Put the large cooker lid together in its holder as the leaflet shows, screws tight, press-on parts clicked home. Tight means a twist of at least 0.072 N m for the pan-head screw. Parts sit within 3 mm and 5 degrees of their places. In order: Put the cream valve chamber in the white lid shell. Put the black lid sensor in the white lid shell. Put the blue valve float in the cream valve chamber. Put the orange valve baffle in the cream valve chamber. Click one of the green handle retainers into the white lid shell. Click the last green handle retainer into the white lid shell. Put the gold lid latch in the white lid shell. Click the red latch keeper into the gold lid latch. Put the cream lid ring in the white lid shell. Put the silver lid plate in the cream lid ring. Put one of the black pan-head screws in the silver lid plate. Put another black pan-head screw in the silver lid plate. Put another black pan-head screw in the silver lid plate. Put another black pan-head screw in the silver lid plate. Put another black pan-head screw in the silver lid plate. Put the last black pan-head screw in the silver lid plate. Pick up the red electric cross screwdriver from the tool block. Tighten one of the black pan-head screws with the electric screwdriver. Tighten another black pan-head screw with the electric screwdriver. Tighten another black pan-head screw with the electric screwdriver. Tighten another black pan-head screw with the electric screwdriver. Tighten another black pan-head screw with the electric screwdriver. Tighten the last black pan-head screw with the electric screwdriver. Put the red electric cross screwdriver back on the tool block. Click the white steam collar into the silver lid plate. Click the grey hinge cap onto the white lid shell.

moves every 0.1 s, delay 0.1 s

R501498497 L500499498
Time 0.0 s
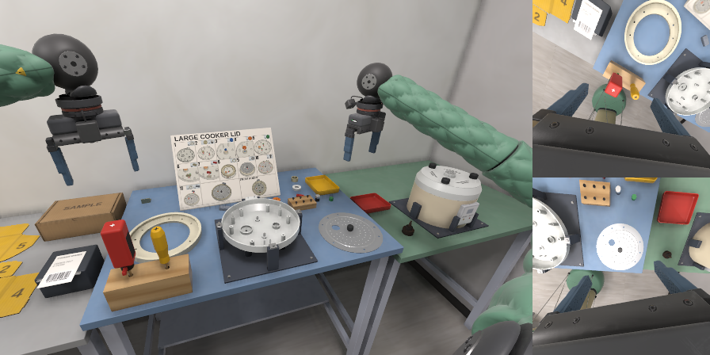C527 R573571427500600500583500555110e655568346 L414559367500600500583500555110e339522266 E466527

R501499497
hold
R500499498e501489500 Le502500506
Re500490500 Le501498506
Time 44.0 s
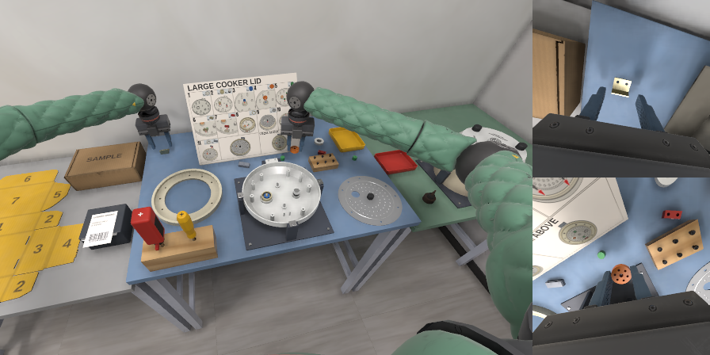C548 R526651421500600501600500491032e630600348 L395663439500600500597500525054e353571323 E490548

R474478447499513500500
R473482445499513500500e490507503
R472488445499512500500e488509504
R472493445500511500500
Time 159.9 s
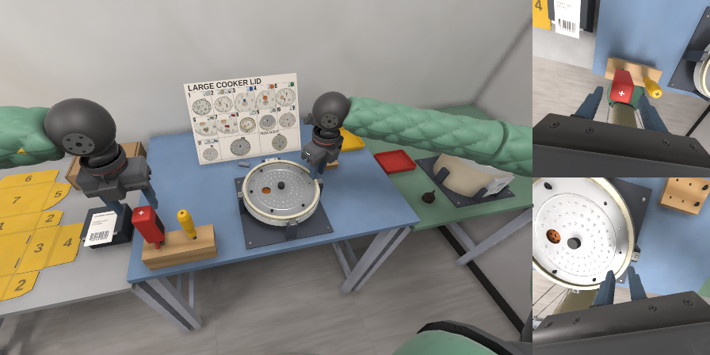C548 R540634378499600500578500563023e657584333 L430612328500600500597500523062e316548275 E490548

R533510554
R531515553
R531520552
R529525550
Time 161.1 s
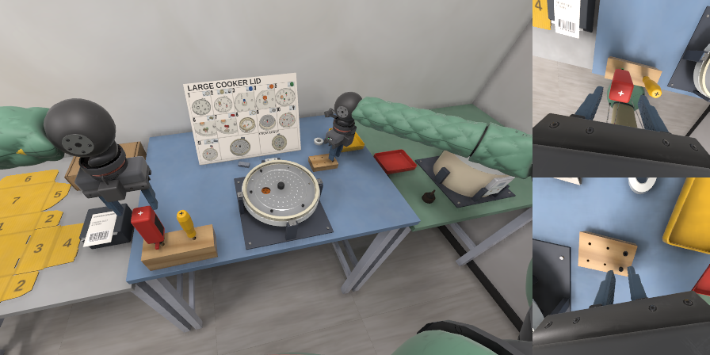C548 R565660421500600500578500563023e655588333 L430612328500600500597500523062e316548275 E490548

hold
hold
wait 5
R500503499
R500507500
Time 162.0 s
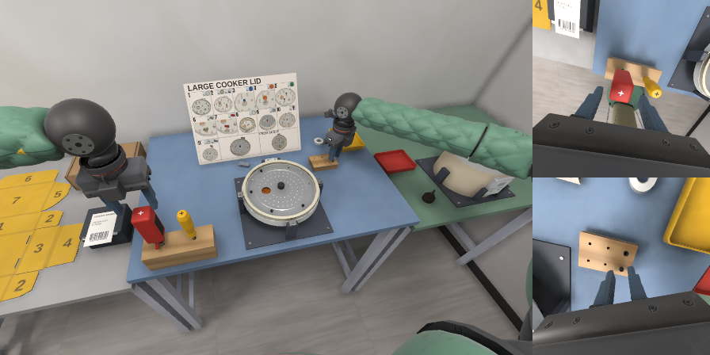C548 R565660421500600500578500563023e655588333 L430612328500600500597500523062e316548275 E490548

R499508500
R500505500
R500503499
R500501499
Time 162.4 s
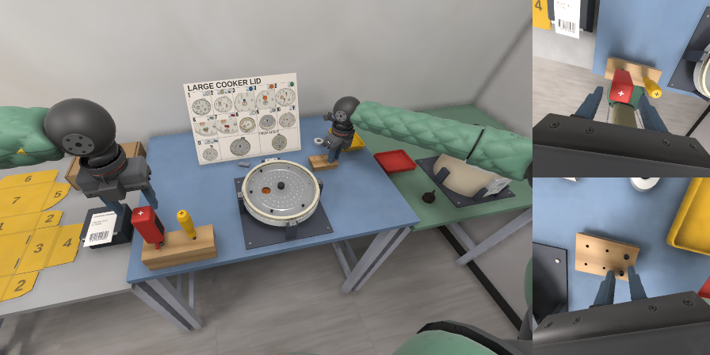C548 R565664421500600500578500563023e655589333 L430612328500600500597500523062e316548275 E490548

hold
R500499499500500500477
hold
R500498499
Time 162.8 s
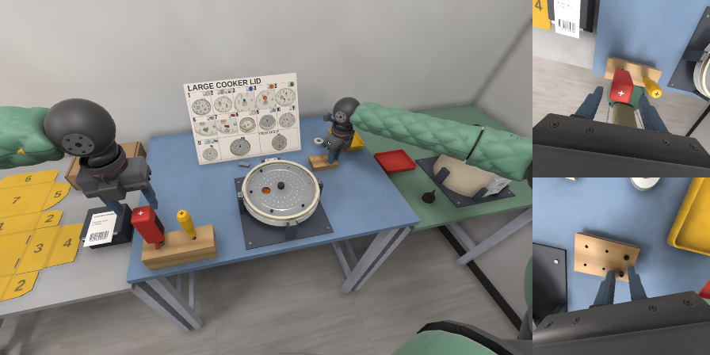C548 R565665421500600500578500563015e654590333 L430612328500600500597500523062e316548275 E490548

hold
hold
hold
R500488499
R499476497500499499500
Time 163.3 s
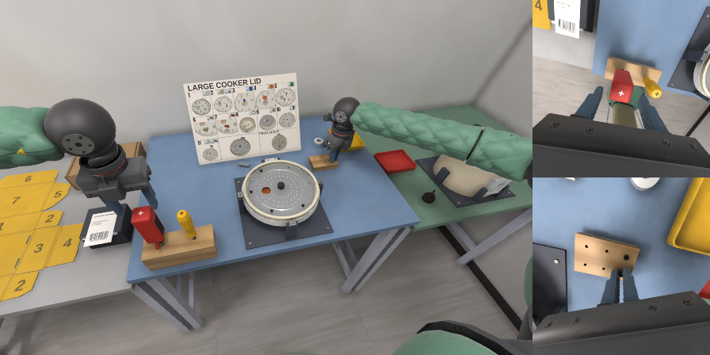C548 R565664421500600500578500563008e655590333 L430612328500600500597500523062e316548275 E490548

R492461489500493500500
R484451478500485500500e502484504
R476450466500475500500e501483505
R470455458500467500500e500486505
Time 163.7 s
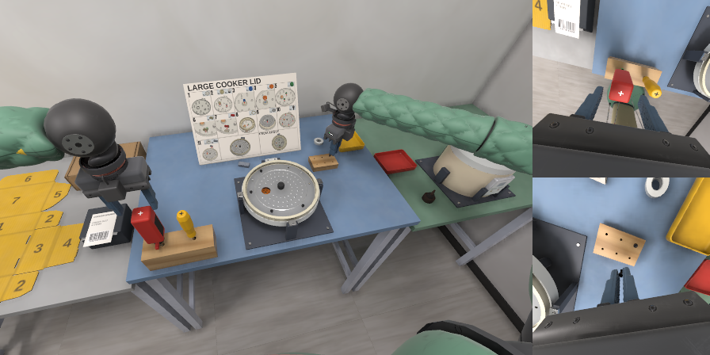C548 R561648415500600501568500574008e657585332 L430612328500600500597500523062e316548274 E490548

R466464453499462500500
R464471450499460500500
R462482448499461500500
R462494447499464500500
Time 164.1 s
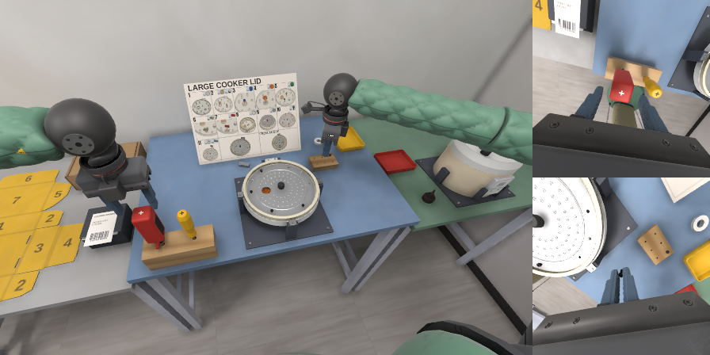C548 R547634396500600501519499598008e658579334 L430612328500600500597500523062e316548275 E490548

R469510457499474500500
R480522471500485500500
R490521485500493500500e494509504
R497513494
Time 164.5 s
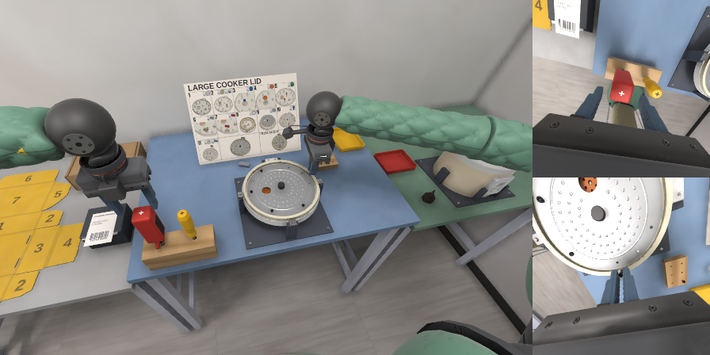C548 R536639380500600500486500599008e654583336 L430612328500600500597500523062e316548275 E490548

R500505499
hold
hold
hold
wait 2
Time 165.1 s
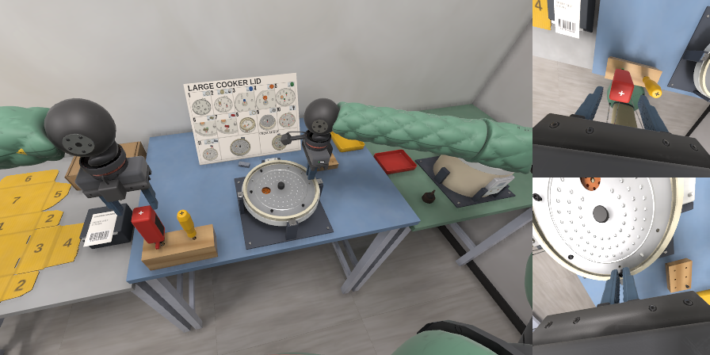C548 R535641380500600500485500599008e654583337 L430612328500600500597500523062e316548275 E490548

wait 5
R501499498
R501499497
R501501496
R501503497
R500504498
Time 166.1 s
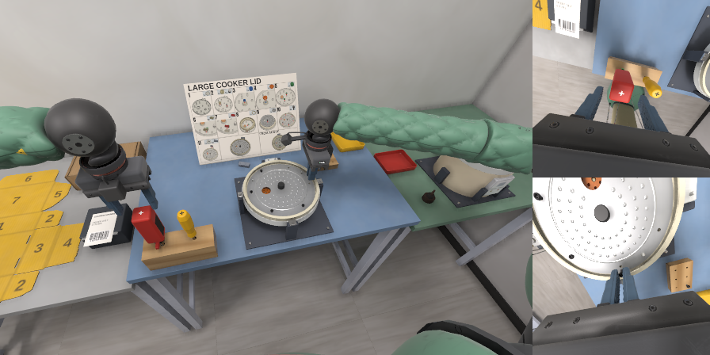C548 R535642379500600500485500599008e654584336 L430612328500600500597500523062e316548275 E490548

R500504499
R500504499
R500505499
R500505499
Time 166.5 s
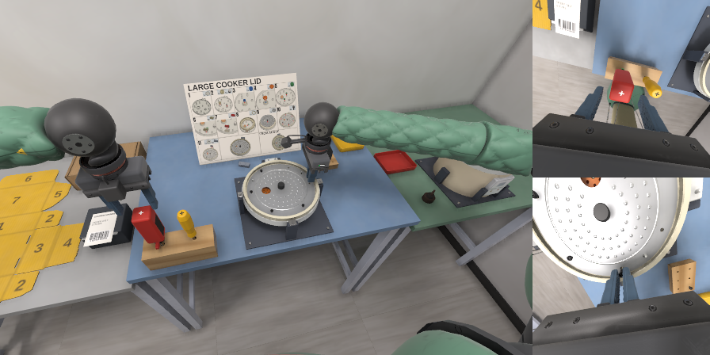C548 R535644379500600500485500599008e654584336 L430612328500600500597500523062e316548275 E490548

R501504499
R501504499
R500504499
R500504499
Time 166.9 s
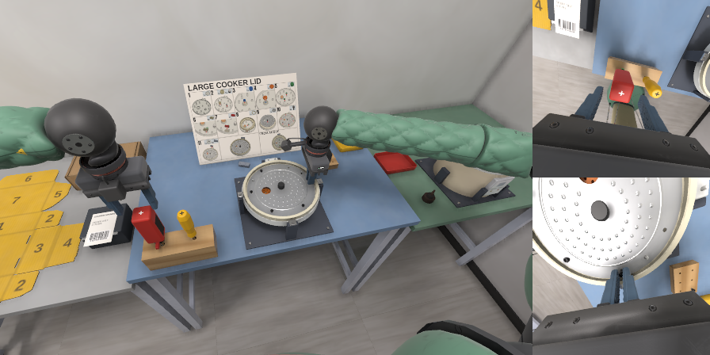C548 R536647379500600500485500599008e654585336 L430612328500600500597500523062e316548275 E490548

R500504499
R500503499
hold
R500499499
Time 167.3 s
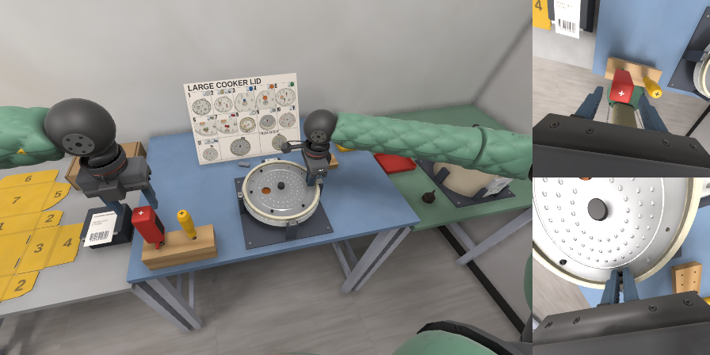C548 R536649379501600500485500599008e654586335 L430612328500600500597500523062e316548275 E490548

hold
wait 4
R500499499500500501510
R500499499500500501508
hold
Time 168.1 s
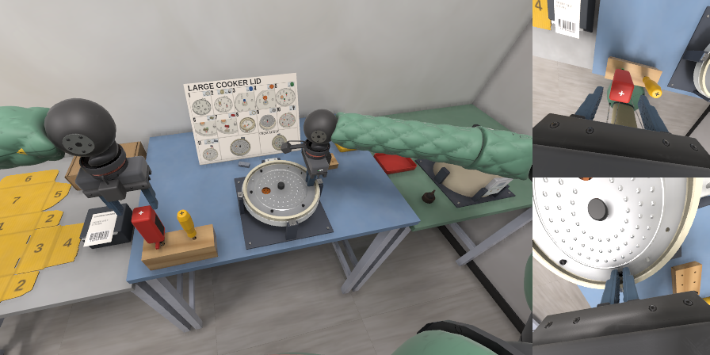C548 R535649379500600500485500599008e654586335 L430612328500600500597500523062e316548275 E490548

hold
R500497499
R500490499
R502481502500501500500
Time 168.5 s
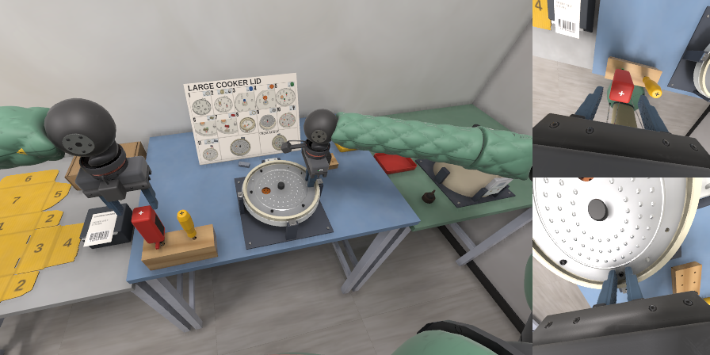C548 R535648379500600500485500599016e654586335 L430612328500600500597500523062e316548275 E490548

R507472511500506500500
R513469522500513500507
R520477534500524500500
R525488542500533500500
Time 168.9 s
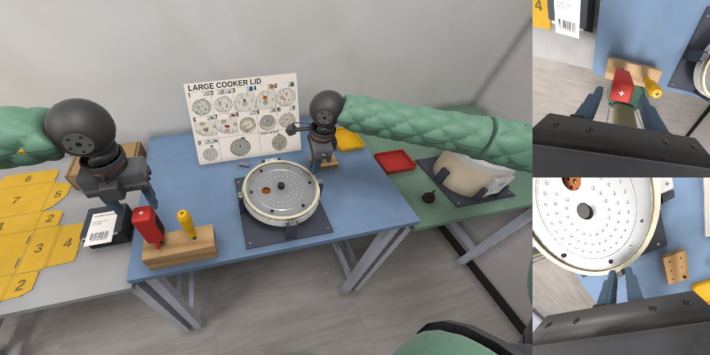C548 R539637386499600500498500600016e655582335 L430612328500600500597500523062e316548275 E490548

R526497544500538500500
R524504540500538499500e496502504
R521509536500538499500e494504505
R520512535501538500500e493507505
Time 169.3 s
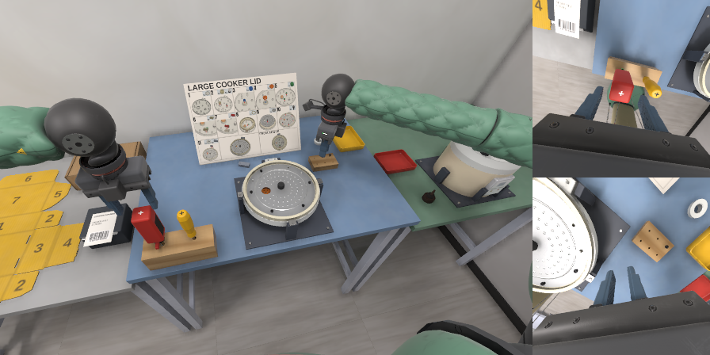C548 R549637404500600499551501586023e656581335 L430612328500600500597500523062e316548275 E490548

R520515534501538500500e492509505
R521519535501538500500
R521525535501537499500
R520531533500534499500
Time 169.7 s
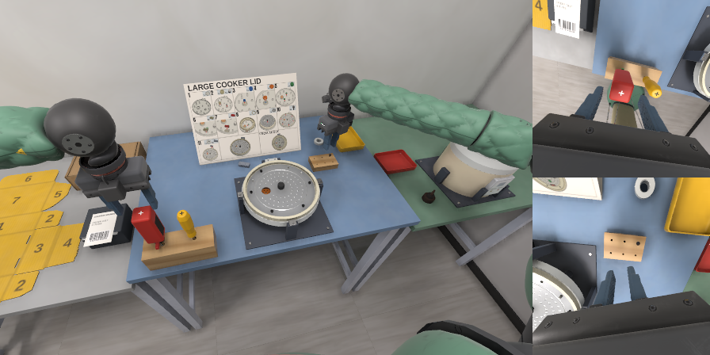C548 R558645419500600500589500545023e654584336 L430612328500600500597500523062e316548275 E490548

R515532525500524500500
R509530515501514500500
R504519505501506500500
R500509500
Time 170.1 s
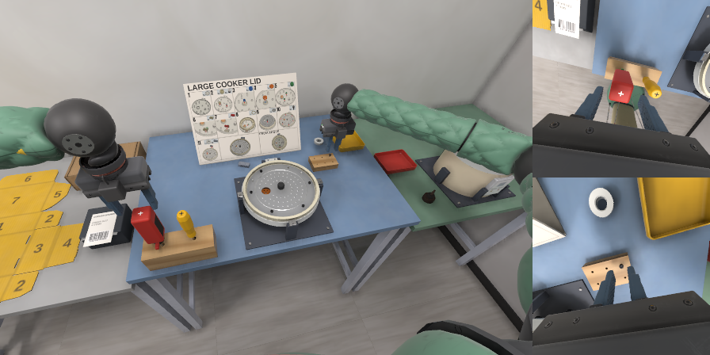C548 R564659428500600499599500516023e650590336 L430612328500600500597500523062e316548274 E490548

R500502499
hold
hold
hold
hold
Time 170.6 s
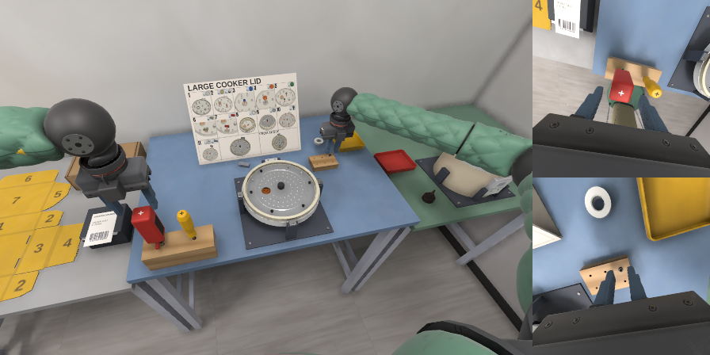C548 R564660429500600500599500515023e650591336 L430612328500600500597500523062e316548275 E490548

R499498499
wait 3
R500503499
R500507498
R499509498e493504505
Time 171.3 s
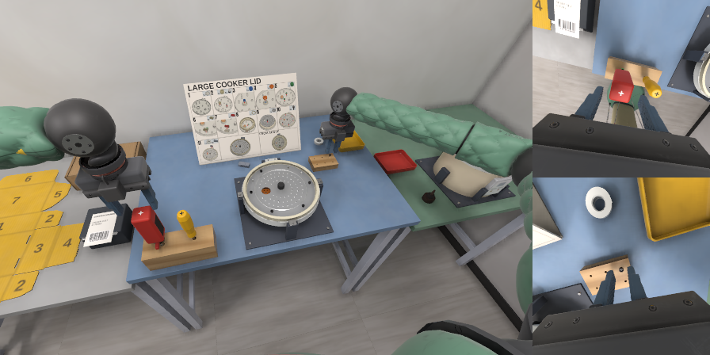C548 R564661429500600500599500515023e650592337 L430612328500600500597500523062e316548275 E490548

R499506499
R500503499
R500501499
R500500499
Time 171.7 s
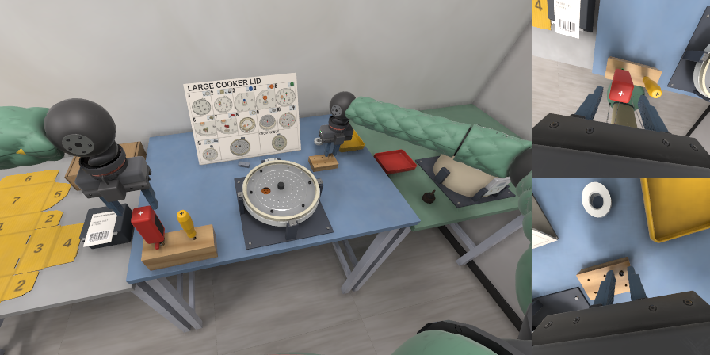C548 R564664429500600500599500515023e650592337 L430612328500600500597500523062e316548275 E490548

R500499499500500500477
hold
hold
hold
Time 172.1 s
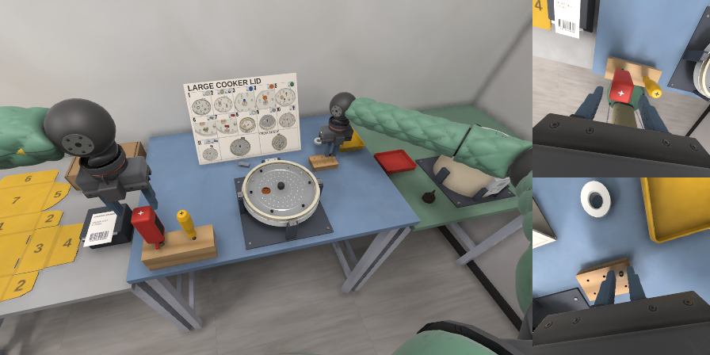C548 R564665429500600500599500515010e650592337 L430612328500600500597500523062e316548275 E490548

hold
hold
R500488499
R499477498
R492464493501503500500
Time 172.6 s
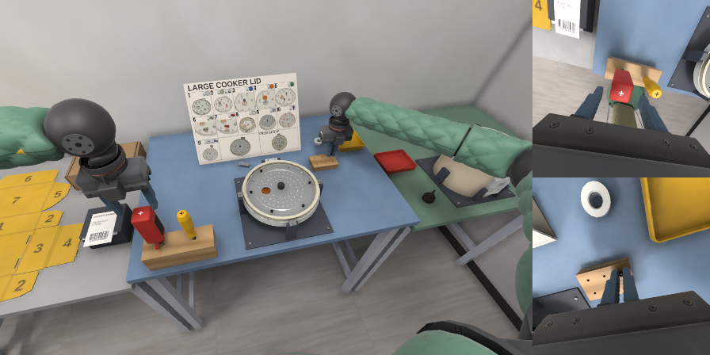C548 R564663429500600500599500515008e650592337 L430612328500600500597500523062e316548274 E490548

R482457487500506500500
R473457480500509500500e492491511
R465460474500512500500
R460465471500515500500
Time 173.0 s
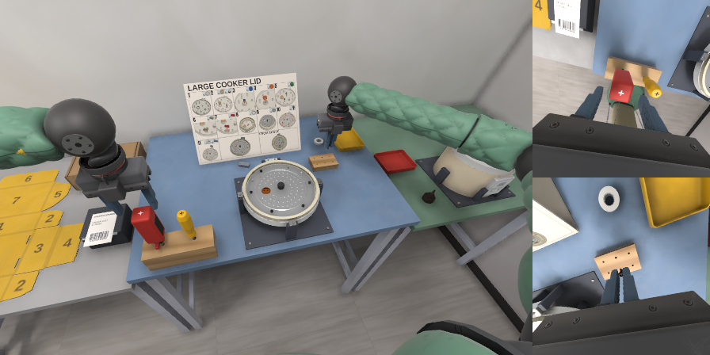C548 R557647424500600500600500507008e650588338 L430612328500600500597500523062e316548275 E490548

R458471469499517500500
R455475467499517500500
R454480466500517500500e477505518
R454491466500515500500e475507518
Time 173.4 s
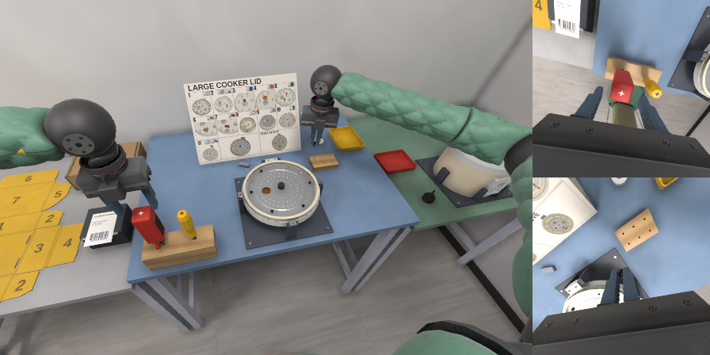C548 R540635411500600500599500484008e646588342 L430612328500600500597500523062e316548275 E490548

R457501468500513500500
R468515475499509500500
R478522483499505501500
R491519492500502501500
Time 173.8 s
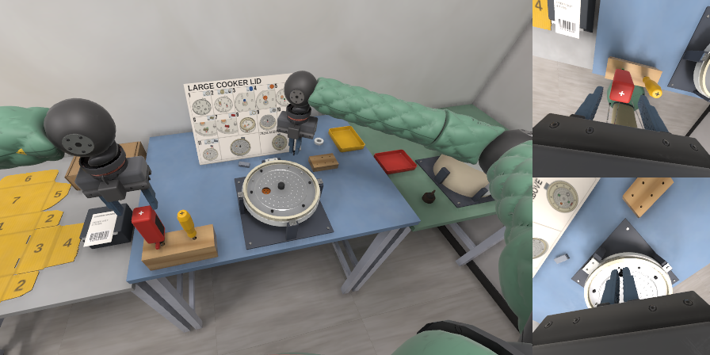C548 R522635399501600500594499465008e637592348 L430612328500600500597500523062e316548275 E490548

R498512497
R502504499
hold
R501499499
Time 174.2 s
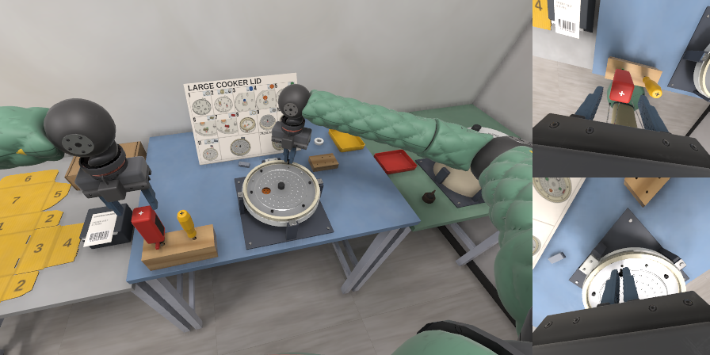C548 R520641397500600500593500464008e636595347 L430612328500600500597500523062e316548275 E490548

hold
hold
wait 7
R501499498
R501501498
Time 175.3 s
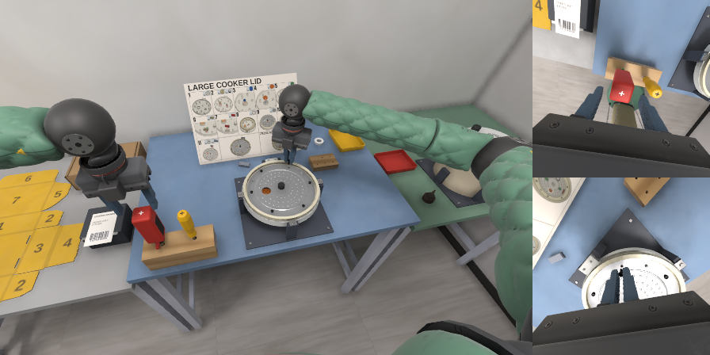C548 R520642397500600500593500464008e636595347 L430612328500600500597500523062e316548275 E490548

R501503499
R501504499
R501504499
R501504499
